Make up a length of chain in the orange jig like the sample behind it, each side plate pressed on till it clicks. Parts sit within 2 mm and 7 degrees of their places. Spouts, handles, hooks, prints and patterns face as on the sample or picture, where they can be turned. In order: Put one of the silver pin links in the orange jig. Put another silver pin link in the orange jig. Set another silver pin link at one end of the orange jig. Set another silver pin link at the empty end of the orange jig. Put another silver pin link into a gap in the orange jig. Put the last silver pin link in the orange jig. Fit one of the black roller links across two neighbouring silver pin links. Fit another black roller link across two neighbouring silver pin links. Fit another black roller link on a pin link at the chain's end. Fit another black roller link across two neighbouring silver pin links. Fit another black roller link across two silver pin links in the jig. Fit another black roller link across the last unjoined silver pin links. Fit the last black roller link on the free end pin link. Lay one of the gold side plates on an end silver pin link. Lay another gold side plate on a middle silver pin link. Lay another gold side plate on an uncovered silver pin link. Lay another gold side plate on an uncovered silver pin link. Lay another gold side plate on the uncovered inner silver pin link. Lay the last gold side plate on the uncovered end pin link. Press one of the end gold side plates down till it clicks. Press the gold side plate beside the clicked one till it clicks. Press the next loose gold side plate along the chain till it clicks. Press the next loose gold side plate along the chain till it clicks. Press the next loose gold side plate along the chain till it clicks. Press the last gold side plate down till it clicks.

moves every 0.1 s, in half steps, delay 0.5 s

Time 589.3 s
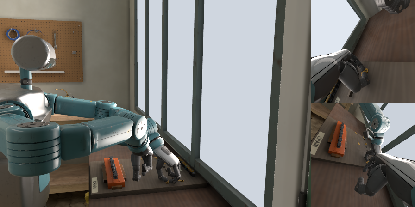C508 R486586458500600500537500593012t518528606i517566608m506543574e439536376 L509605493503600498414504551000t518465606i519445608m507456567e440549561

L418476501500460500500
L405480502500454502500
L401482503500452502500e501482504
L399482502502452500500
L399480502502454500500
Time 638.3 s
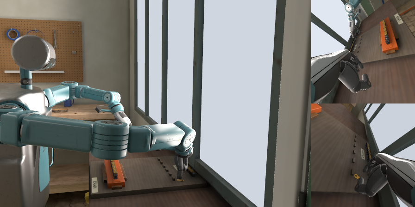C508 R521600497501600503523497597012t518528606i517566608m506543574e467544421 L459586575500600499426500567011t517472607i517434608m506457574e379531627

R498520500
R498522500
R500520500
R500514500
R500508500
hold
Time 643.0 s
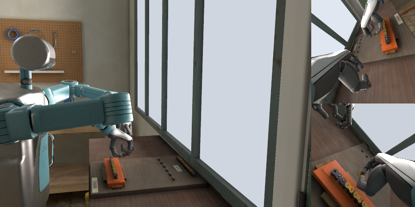C508 R458592529503600501596497529000t518534606i519554608m507545564e466530457 L459586575500600500426500567011t517472607i517434608m506457574e380530627

R500504498e500510500
hold
hold
hold
R500500500
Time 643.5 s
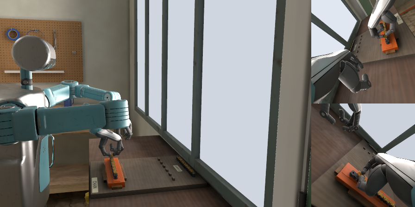C508 R451594532502600500598498521000t518534606i519554608m507545564e464537465 L459586575500600500426500567011t517472607i517434608m506457574e380530627

R500500500499500506500
R500502500496500507500
hold
R500504500
R500506500
R500506500
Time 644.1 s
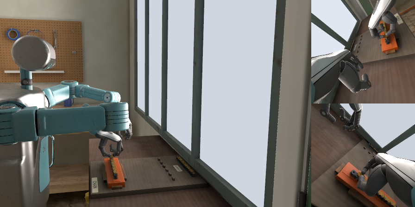C508 R451594532501600500598499521000t518534606i519554608m507545564e464537464 L459586575500600500426500567011t517472607i517434608m506457574e379530627

R500504500e500514498
R500504500e500516498
hold
hold
hold
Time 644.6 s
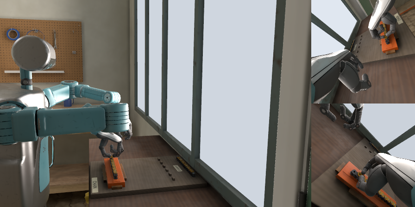C508 R451595532499600499598501521000t518534606i519554608m507545564e464538464 L459586575500600500426500567011t517472607i517434608m506457574e379530627

Rt500502499i500498499
Rt500501500i500499500
Rt500499500i500501500
Rt500498500i500502500
Rt500497500i500503500
Rt500496500i499507500m500499504
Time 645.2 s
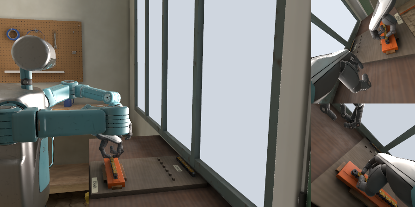C508 R451596532499600499598501521000t518534606i519554608m507545564e464540464 L459586575500600500426500567011t517472607i517434608m506457574e379530627

Rt500499500m500500506
Rm500500506
Rm500500506
hold
R500498500
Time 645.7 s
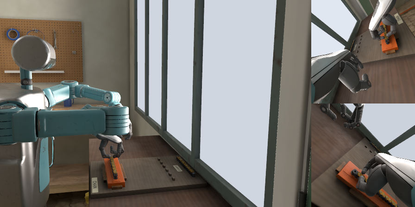C508 R451596532499600499598501521004t518532607i519557608m507545564e464540464 L459586575500600500426500567011t517472607i517434608m506457574e380530627

R500494500
R500490500
R500486500m500500501
R500488500
hold
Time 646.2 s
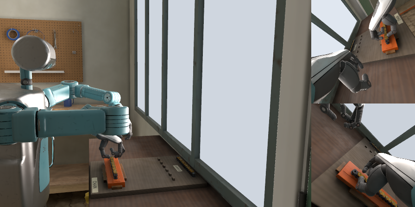C508 R451596532499600499598501521006t518531607i518562608m507544573e464540464 L459586575500600500426500567011t517472607i517434608m506457574e379530627

hold
hold
R500500500500508498500t500505500i500495500
R500502500501518494500
R498504500502524492500i501495500
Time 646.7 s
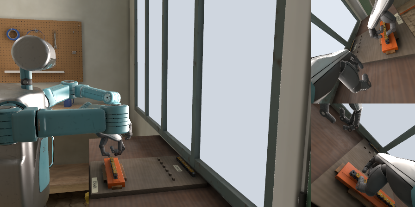C508 R451593532499600499598501521006t518531606i518562608m507544574e464539464 L459586575500600500426500567011t517472607i517434608m506457574e379530627

R496506499502528490500i501495500
R499504498502526492500t500501500i501495500
R498504500501520494500t500501500i500495500
R500502500501512496500t500502500
Rt500503500
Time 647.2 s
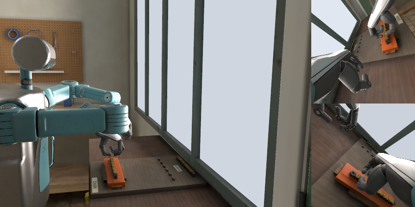C508 R451594532502600499599498511000t518536607i518558608m507544574e463540467 L459586575500600500426500567011t517472607i517434608m506457574e379530627

Rt500504500
Rt500505499i500499499
Rt500502498i501497498
R500502500m500500497
R500506500
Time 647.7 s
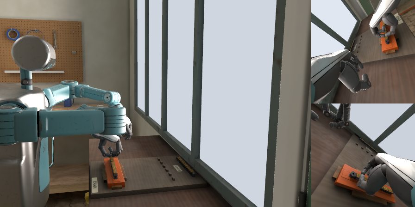C508 R451594531507600500600493495000t518539607i519552608m507544574e461542471 L459586575500600500426500567011t517472607i517434608m506457574e380530627

R500510500m500500497
R500514500m500500497
R500518500
R500526500t501507497i501494496
R500532498t502512495i502489494m500500498
R500536498t502514494i502487493m500500497
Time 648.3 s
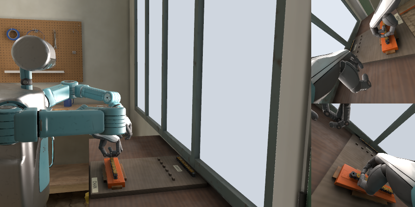C508 R451595531507600500600493495000t518540606i520551608m507544572e461542471 L459586575500600500426500567011t517472607i517434608m506457574e379530627

R500536498m500500497
R500532498m500500497
R500518498m500500497e500500502
R500504498
R500494498m500501498
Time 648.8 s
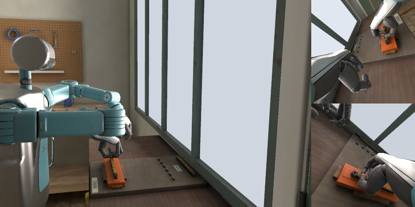C508 R451597532508600501600492495000t517540604i520551605m507544568e461543471 L458586575500600500426500567011t517472607i517434608m506457574e380530627

R500486498
R500486498
R500488498
R503492486
R507496471
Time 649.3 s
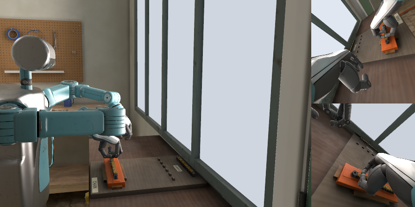C508 R451596531507600500600493495000t517540606i519550607m507544563e461542471 L459587575500600500426500567011t517472607i517434608m506457574e380530627

R508504465
R508508467
R505508481t502512493i502489493m500501499
Rt502507496i502494496m500501497
Rt501502498i501498498
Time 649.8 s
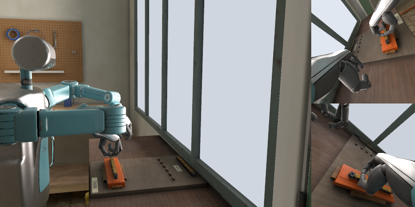C508 R452593529507600500600493495000t517541606i519550607m507545563e462541468 L458586575500600500426500567011t517472607i517434608m506457574e379530627

Rt501500499i500500499m499500500
Rm500499504
R500502500m500498505
R502506500m500499505
R502510500i500499500m500499503
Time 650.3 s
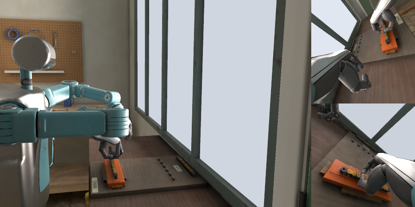C508 R453594524507600500600493495000t517540606i520550607m507546561e464542464 L459586575500600500426500567011t517472607i517434608m506457574e379530627

R500514500m500500502
R500518500
R500526498t501506497i501495497m500500501e497506503
R500532498t501511495i502490494
R500536498t502513494i502488493m500500498
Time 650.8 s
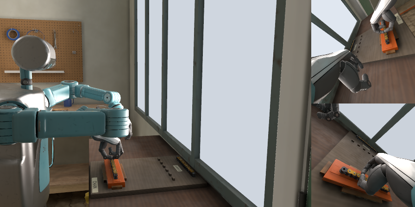C508 R453595524507600500600493495000t518539606i520551607m506544566e464542464 L459586575500600500426500567011t517472607i517434608m506457574e379530627

R500536498i502487494m500500497
R500532498
R500518498t502513496i502486495m500501498
R500502498t502511498i502488497
R500494498t502510497i502490497
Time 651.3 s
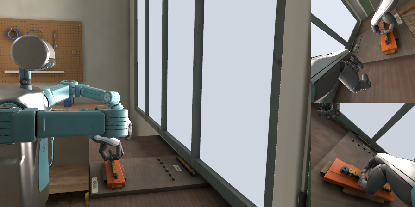C508 R453597524508600501600492495000t517540603i520551604m507544567e464543464 L458586575500600500426500567011t517472607i517434608m506457574e380530627

R500488498t501508497i501493497m500500501
R500486500t502508496
R500488498t502509495i502493495m500499502
R504492484t502510495i501492495e505476489
R507496471t502510494e510462476
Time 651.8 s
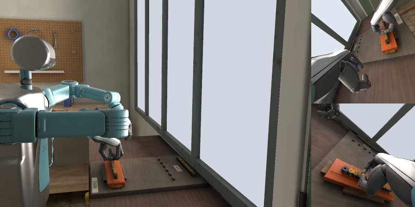C508 R453596524507600501600493495000t517540606i519550607m507545564e464542464 L459587575500600500426500567011t517472607i517434608m506457574e380530627

R508502465t502511494i502491494e509462473
R508508465m500501499e506468475
R505508479t502507496i501494496m500500497e504480484
Rt501502499i500499499m500500497
Rt501501499i500500499m500501499
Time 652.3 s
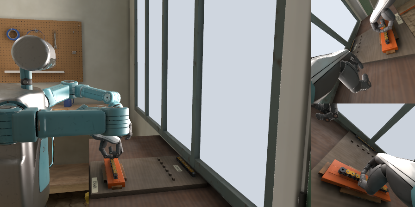C508 R454593522507600500600493495000t517540606i519550607m507544566e465537462 L459586575500600500426500567011t517472607i517434608m506457574e379530627

Rm500500502
Rt501501499m500500503
R500502500m500499503
R500506500m500500503e497488505
R498510500e496484507
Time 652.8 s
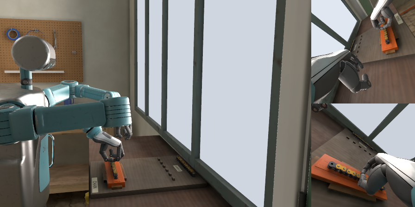C508 R455595516507600500600493495000t517540606i520551608m507544563e466533458 L459586575500600500426500567011t517472607i517434608m506457574e379530627

R500512500t500501499e496488507
R500518500e499500504
R500526500t501506497i501495497
R500532500t502511495i502490495m500500499
R500534500498500501500t502513494i502488494m500500498
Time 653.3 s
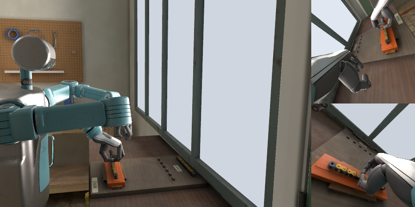C508 R455595516507600500600493495000t517540606i520551607m507544567e465531459 L459586575500600500426500567011t517472607i517434608m506457574e380530627

R500534498m500500497
R500532498i503487495m500500497
R502518499t503511497i502489496
R502504499t502508499i501491498
R500494498t502506500i501493499m500500501
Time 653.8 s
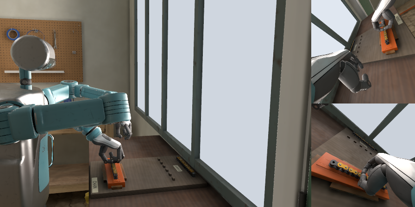C508 R455597516508600501600492495000t517540603i520551605m507544567e465531460 L458586575500600500426500567011t517472607i517434608m506457574e380530627

R500486498t502507498m500500502
R500486500t502506497i500496497m500500503
R500488498t502507497i500495497
R504492484t501507496i500494496
R507496471t502508496
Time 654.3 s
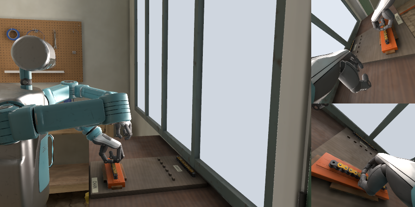C508 R455596516507600500600493495000t517540605i520550606m507544564e465530459 L458587575500600500426500567011t517472607i517434608m506457574e380530627

R509504463i500493496e508490465
R508510465t502508496e508494467
R505508479t502504498i499497498m500500497
Rt501501499i500500499
Rt501500499m500500499
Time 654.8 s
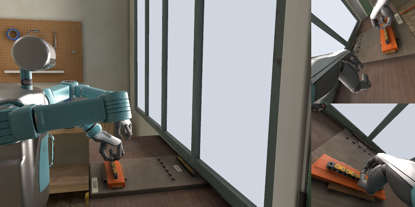C508 R455593513507600500600493495000t517541606i522549607m507544567e466529456 L459586575500600500426500567011t517472607i517434608m506457574e379530627

Rm500500502
Rt501501499
R502502500m500500502
R501506502
R502510500
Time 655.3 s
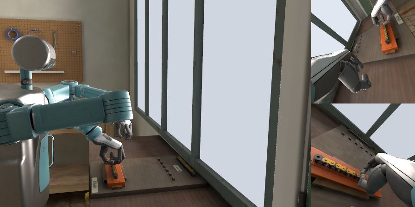C508 R457594508507600500600493495000t517540606i520551607m507544565e467528452 L459586575500600500426500567011t517472607i517434608m506457574e379530627

R500514500m500500501
R500518500
R500526500t501506497i501495497
R500532500t502511495i502490495m500500499
R500536500t503514494i502488494m500500497
R500534498
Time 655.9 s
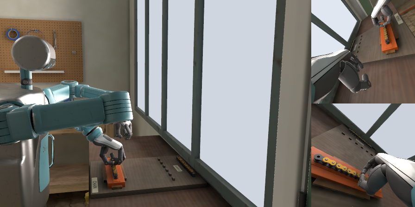C508 R457596508507600500600493495000t517540605i520551607m507544567e467529452 L458586575500600500426500567011t517472607i517434608m506457574e379530627

R500532498m500500497
R500518498i502488495m500501498
R500502498m500501498
R500494498
R500486498t503513494i502488493
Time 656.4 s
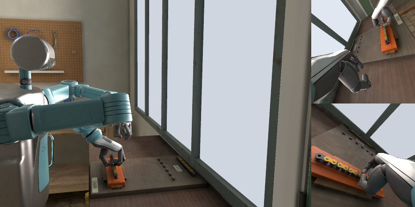C508 R457597509508600501600492495000t516540603i520551604m507544565e467530452 L458586575500600500426500567011t517472607i517434608m506457574e380530627

R500484500t503512494i502490494
R500488498t503513493i502489493
R504494484t503513492
R507496471i503488492e503486472
R508502465t504514491
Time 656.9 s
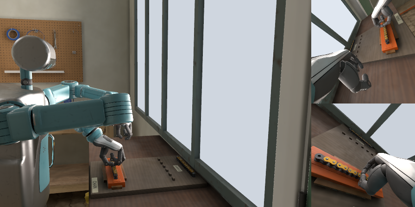C508 R457595508507600500600493495000t516541606i520550607m507545563e467529452 L459586575500600500426500567011t517472607i517434608m506457574e380530627

R506508466
R503508478
R502504492t503510494i502491494m500501498
Rt502505497i501496497m500501497
Rt502500499i501500499
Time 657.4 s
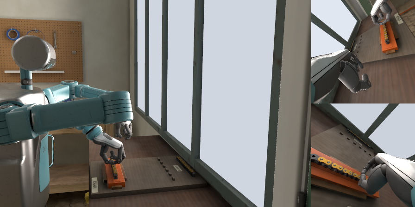C508 R458593503507600500600493495000t516541606i519550607m507545563e468527447 L459586575500600500426500567011t517472607i517434608m506457574e379530627

Rm500499502
R502504500t501500499m500498505
R502506500i500499500m500498505
R500510500m500499504
R500514500
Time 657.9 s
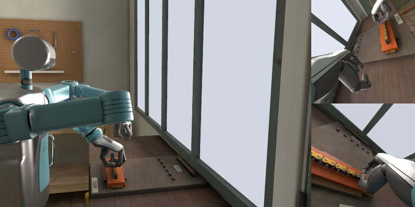C508 R458594501507600500600493495000t516541606i520550607m507546561e468527444 L458586575500600500426500567011t517472607i517434608m506457574e379530627

R500520500m500500502
R500528500t502506497i501495497
R500532500t502512495i501490494
R500536500t503514495i502488494m500500498
R499534498t502511497i501489496m500500497
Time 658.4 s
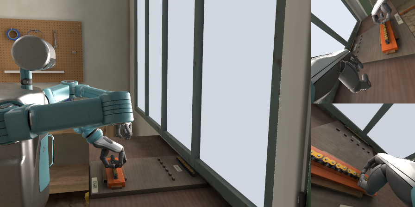C508 R459596501507600500600493495000t517539605i520551607m507544566e468528444 L458586575500600500426500567011t517472607i517434608m506457574e380530627

R499532496t503510498i501491497
R499520496t503511498i502490497m500501498
R499504496t502497504i500501503m499500509
R499494496t502500504i500500503e497482503
R499488496t502502503e495470503
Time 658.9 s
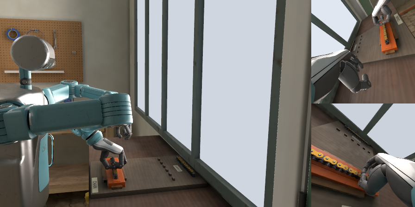C508 R459597501509600501600492495000t516541602i520551604m507544566e468530444 L458586575500600500426500567011t517472607i517434608m506457574e380530627

R500486498t501503501e496472501
R500488498t501504497i500495497e496476499
R503492486t502509494i502490493m500500497e497480489
R507496471t503514491i503486490
R509502463m500500497
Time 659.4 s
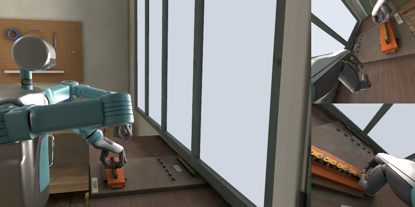C508 R459595501507600500600493495000t517540607i520552608m506544573e468526444 L459586575500600500426500567011t517472607i517434608m506457574e380530627

R508508465m500500497
R503508478t502510494i502490493m500500497
Rt501506497i501493496m500500497
Rt501501499i501498499m500500497
Rm500500497
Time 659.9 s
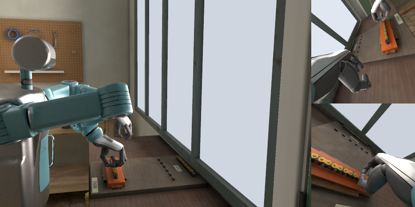C508 R460594495507600500600493495000t517541606i519551608m506544571e467523439 L458586575500600500426500567011t517472607i517434608m506457574e379530627

Ri501498498
R501502502t501501499m500500501
R503506503
R502510500i500499499m500500502
R500514500
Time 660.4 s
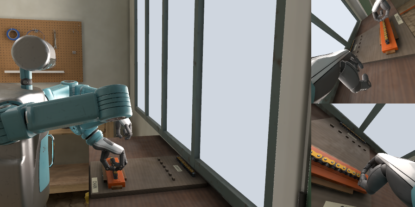C508 R460594493507600500600493495000t517540606i520551608m506544566e468523436 L459586575500600500426500567011t517472607i517434608m506457574e379530627

R500520500
R500526500t501506497i501494497m500500501
R500532498t502511495i502489494m500500499
R500536498t502513494i501488493m500500498
Rm500500497
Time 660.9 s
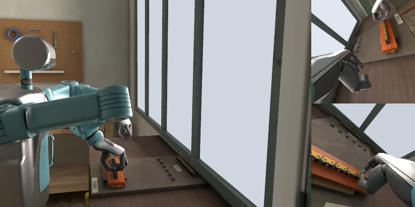C508 R461596493507600500600493495000t517540606i520551607m506544567e468524437 L459586575500600500426500567011t517472607i517434608m506457574e379530627

R499532496t503513496i502487495m500500497
R501518496m500501498
R501504496m500501498e500494502
R499494496e498488501
R499488498t503513493i502488492e499488498
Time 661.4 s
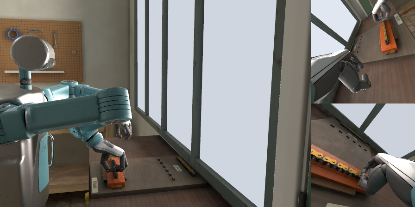C508 R461597493508600501600492495000t517541602i520551605m506544566e468526437 L458586575500600500426500567011t517472607i517434608m506457574e380530627

R499486498e496490501
R500488500
R500488500t503513492
R500484500
R500488500
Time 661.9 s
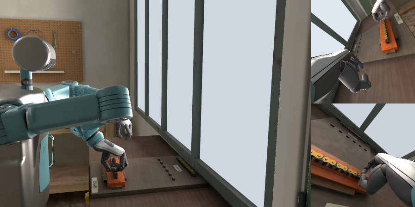C508 R461596493507600500600493495000t516541606i520550608m506545563e468523436 L459587576500600500426500567011t517472607i517434608m506457574e379530627

hold
Rt503509495i502492494m500501498
Rt502504497i501496497m500501497
R502500499t502501498i501499498m500500498
R508494494t501495500i500505500m500500502
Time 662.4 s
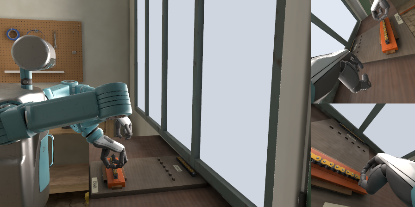C508 R460591493507600500600493495000t516541606i520550608m506545563e467521436 L459586575500600500426500567011t517472607i517434608m506457574e380530627

R517490488500496500500t500487502i498516501m500498508
R529490480500478502500t499480502i497523501m500498508
R542492471500460502500t499482501i497519500m500499510
R556492462500448502500m500500507
R565490454499444504500e453498361
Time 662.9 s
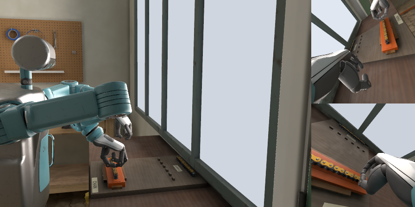C508 R461591493507600500600493495000t517540605i520551607m506546560e467521434 L458586575500600500426500567011t517472607i517434608m506457574e380530627

R562490449499444504500t500499500
R553490449499442504500
R544490447500442502500i500499500
R534490442498442501500t500501500
R523490440498442501500e445508439 Le500498500
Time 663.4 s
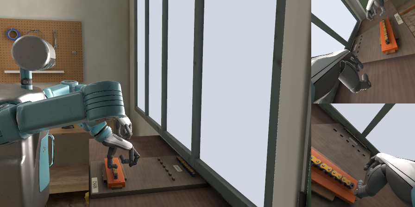C508 R473589484505600501595495530026t516518607i516576608m506544574e461520407 L459586575500600500426500567011t517472607i517434608m506457574e379530627

R516490442498442501500
R510494451498442501500
R507498461498448501500
R505504470498466501500
R502508476
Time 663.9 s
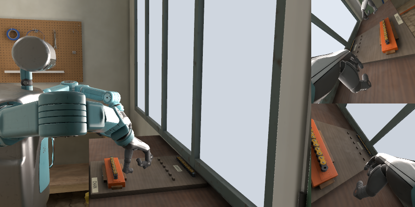C508 R483586471501600501571498570026t516519607i516575608m506544574e445523383 L458586575500600499426500567011t517472607i517434608m506457574e379530627

hold
R499504496500500500500
R500502500
hold
hold
